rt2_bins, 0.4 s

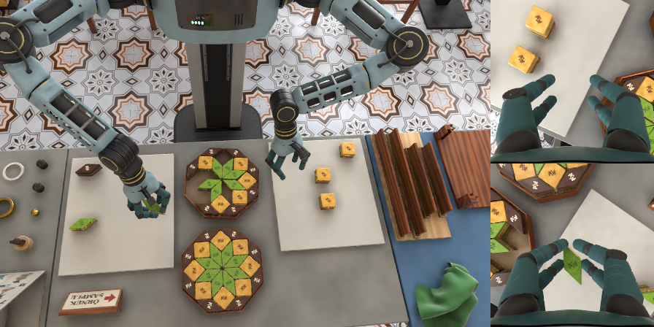R 521 -188 850, 32 22 -92, 56 -83 0, 5, tips 19 -13 128, 19 9 127, -19 21 130, -19 -20 131. L 414 193 844, 36 16 -92, 43 -90 1, 48, tips 19 32 131, 19 -32 131, -19 -33 131, -19 33 131. Base. Camera 823 -18 1808, -40 8 -91, 7 100 6

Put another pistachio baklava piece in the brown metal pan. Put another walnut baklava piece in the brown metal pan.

0 115 190 128 127 127 74 243 128 128 128 128 128 128 128 128 128 128 128 128 109 193 126 127 128 86 145 128 128 128 128 128 128 128 128 128 128 128 128 128 128 128
